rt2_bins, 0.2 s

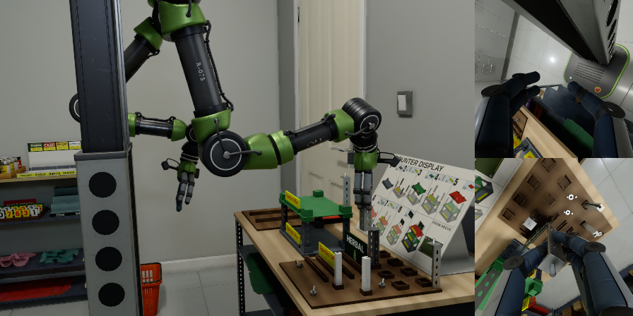R 533 -170 197, -3 -4 -100, -65 -76 5, 0, tips 0 -4 144, 12 6 146, -12 7 146. L 76 130 165, -21 -64 -74, -24 77 -59, 40, tips 0 29 146, 12 -28 146, -12 -28 147. Base. Camera 19 -1122 474, 18 97 -14, 98 -19 -3

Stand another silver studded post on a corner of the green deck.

0 107 163 146 129 126 123 255 128 128 128 128 128 128 128 128 128 128 128 128 128 128 128 173 128 128 128 128 128 128 128 128 128 128 128 128
